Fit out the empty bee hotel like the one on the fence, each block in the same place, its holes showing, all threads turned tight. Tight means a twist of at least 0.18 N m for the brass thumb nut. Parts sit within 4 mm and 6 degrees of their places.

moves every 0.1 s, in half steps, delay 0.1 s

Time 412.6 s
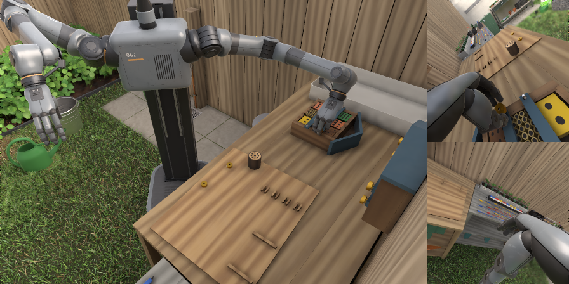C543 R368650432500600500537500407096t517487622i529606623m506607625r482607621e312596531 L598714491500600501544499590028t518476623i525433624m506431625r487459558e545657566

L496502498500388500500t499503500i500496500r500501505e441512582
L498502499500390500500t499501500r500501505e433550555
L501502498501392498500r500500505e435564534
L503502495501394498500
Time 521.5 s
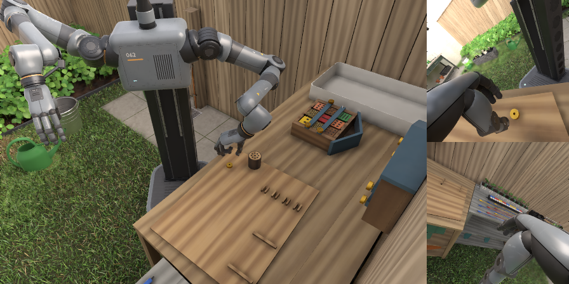C543 R368650432500600500537500407096t517487622i529606623m506607625r482607621e312596531 L503714459501600500598499482039t517481623i526425624m506425624r487460567e549667535

hold
L499502502
L499508502
L499510502
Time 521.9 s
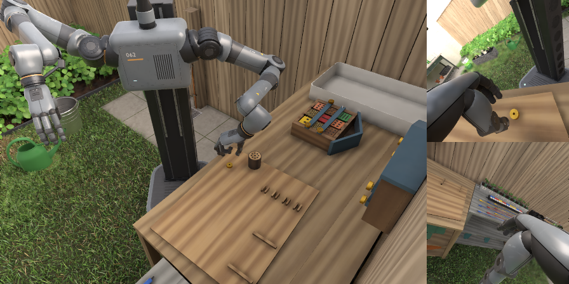C543 R368650432500600500537500407096t517487622i529606623m506607625r482607621e312596531 L503714459501600500598499482039t517481623i526425624m506425624r487460567e549667536

L499510502
L499510502
L499510502
L499510502
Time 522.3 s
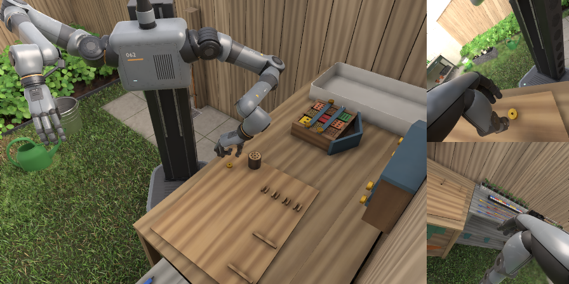C543 R368650432500600500537500407096t517487622i529606623m506607625r482607621e312596531 L503717460501600500598499482039t517481623i526425624m506425624r487460567e549668536

L499512502
L499510502
L499510502
L499510502
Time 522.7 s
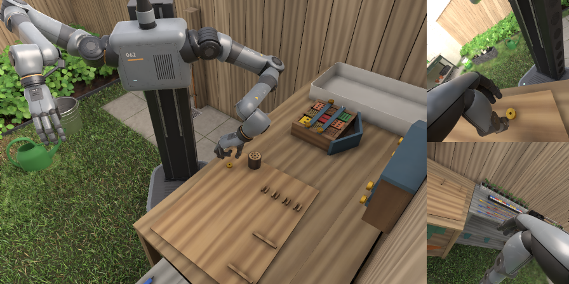C543 R368650432500600500537500407096t517487622i529606623m506607625r482607621e312596531 L503719460501600500598499482039t517481623i526425624m506425624r487460567e549668536

L499510502
L500510500
L500510500
L499510502499500502500
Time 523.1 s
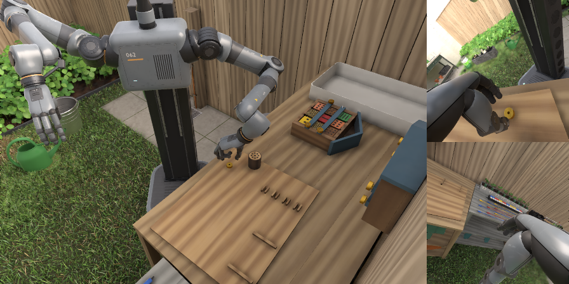C543 R368650432500600500537500407096t517487622i529606623m506607625r482607621e312596531 L503721460501600500598499482039t517481623i526425624m506425624r487460567e548669537

L499510502
L499510502
L500510500
L500510500
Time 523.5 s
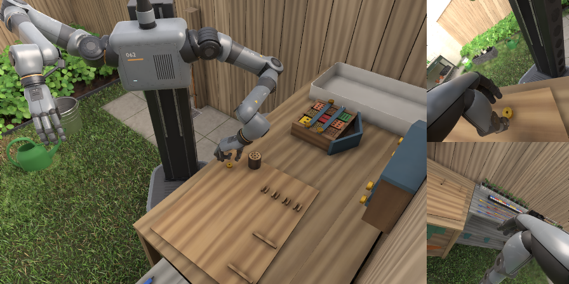C543 R368650432500600500537500407096t517487622i529606623m506607625r482607621e312596531 L503724460500600500598500482039t517481623i526425624m506425624r487460567e548670537

L500510500
L500512500
L500510500
L500510500
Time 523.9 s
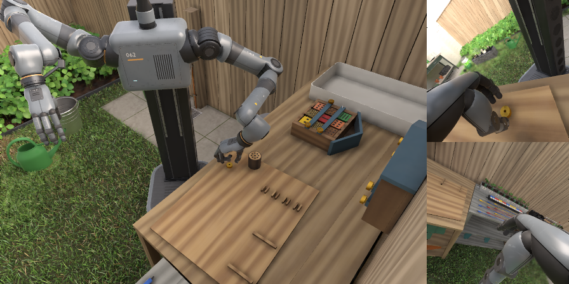C543 R368650432500600500537500407096t517487622i529606623m506607625r482607621e312596531 L503726460500600500598500482039t517481623i526425624m506425624r487460567e547671537

L500510500
L500510500
L500510500
L500510500
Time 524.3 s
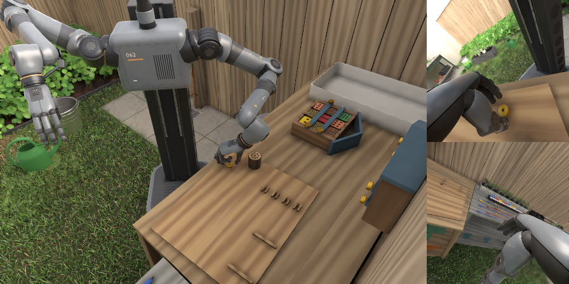C543 R368650432500600500537500407096t517487622i529606623m506607625r482607621e312596531 L503728460500600500598500482039t517481623i526425624m506425624r487460567e547671537

L500510500
L500510500
L500510500
L500510500
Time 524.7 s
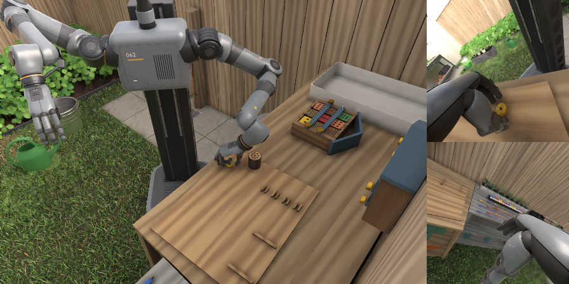C543 R368650432500600500537500407096t517487622i529606623m506607625r482607621e312596531 L503731460500600500598500482039t517481623i526425624m506425624r487460567e547672537

L500508500
L500506500
hold
hold
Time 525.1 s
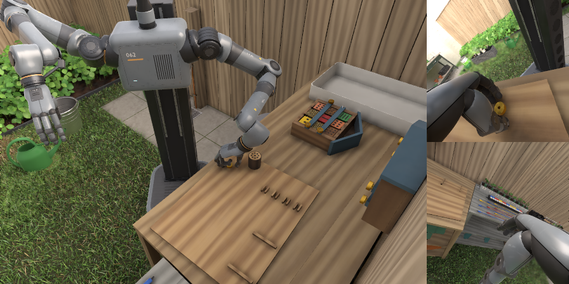C543 R368650432500600500537500407096t517487622i529606623m506607625r482607621e312596531 L503732460500600500598500482039t517481623i526425624m506425624r487460567e546672537

hold
Lt500496500i500504500m500505500
hold
Lt500496500i500504500m500505500
Lt500497500i500504500m500505500
Lt500497500m500505500
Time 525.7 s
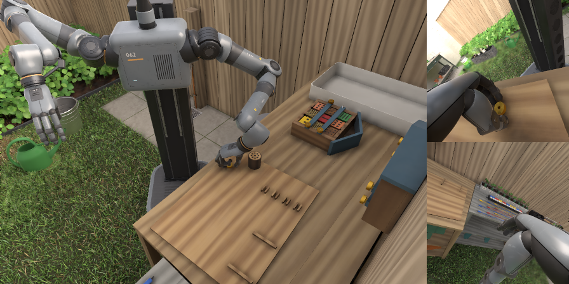C543 R368650432500600500537500407096t517487622i529606623m506607625r482607621e312596531 L503732460500600500598500482031t517477623i526430624m506431624r487460567e546672537

Li500504500m500505500
Lt500497500i500503500m500505500
Lt500497500i500503500m500505500
Lt500497500i500503500m500505500
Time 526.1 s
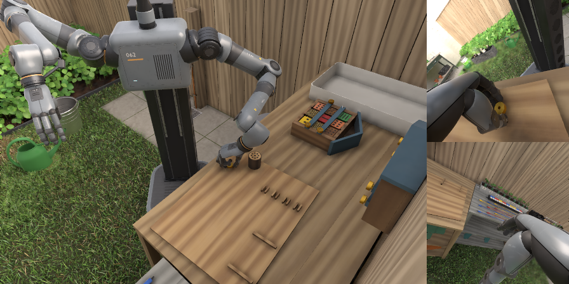C543 R368650432500600500537500407096t517487622i529606623m506607625r482607621e312596531 L503732460500600500598500482022t517474623i525434624m506437625r487460567e546672537

Lt500501500i500503500m500500499
Li500504500m500499499
Li500504500m500499500
Lt500496500i500499500m500501500
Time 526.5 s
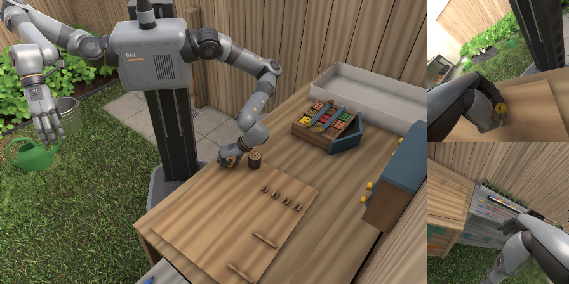C543 R368650432500600500537500407096t517487622i529606623m506607625r482607621e312596531 L503732460500600500598500482021t517475623i525437624m506438624r487460567e546672537

Lt501489498i500501499m500504499r500500498
Lt501484496i500504498m500507497r500500497
Lt501485496i499507498m500507497
Li499508497m500508497r500500497
